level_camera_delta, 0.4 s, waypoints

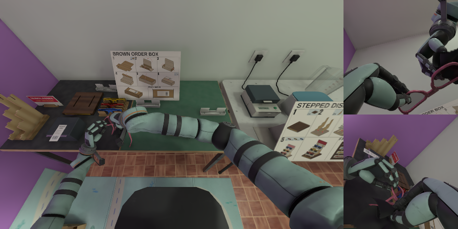R -235 456 269, -25 96 9, -78 -25 57, 0, tips 11 30 105, 18 40 105, 4 40 105. L -307 467 287, 56 -2 83, 11 99 -5, 0, tips 13 -34 104, 18 -44 106, 4 -45 105. Base. Head 0 45. Camera 1340, 0 81 59, 100 0 0

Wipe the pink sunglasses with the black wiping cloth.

R500502493t503512496i499492497m500497499 L500500500500500500501t506473486i498519490m500509496 B500500500
